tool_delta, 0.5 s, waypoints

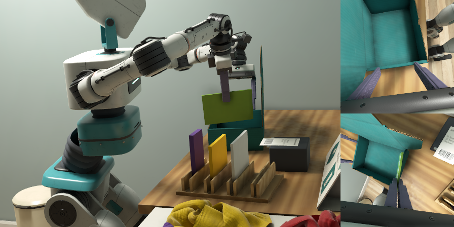R 156 354 1697, 6 95 30, 0 31 -95, 4. L 232 463 1996, -6 94 -35, -98 0 19, 100. Base. Camera 552, -2 23 97, 100 8 0

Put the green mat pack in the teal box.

R534375568528503513496 L496501509500498500501 B500500500
